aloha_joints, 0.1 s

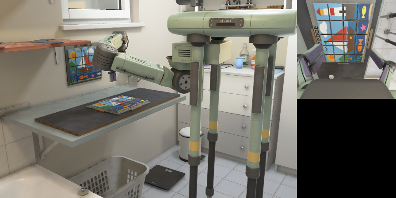R joints -48 108 72 116 -114 -97 28, 618 -98 150, 0 0 -100, -98 17 0, 118. Torso joints 618. Base. Camera -276 1239 490, 46 -85 -26, -88 -47 -2
[-0.842, 1.884, 1.265, 2.024, -1.987, -1.691, 0.490, 0.98, 0.618, 0.000, 0.000, 0.000]

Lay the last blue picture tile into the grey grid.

[-0.881, 1.910, 1.207, 1.945, -2.026, -1.763, 0.574, 1.00, 0.618, 0.000, 0.000, 0.000]
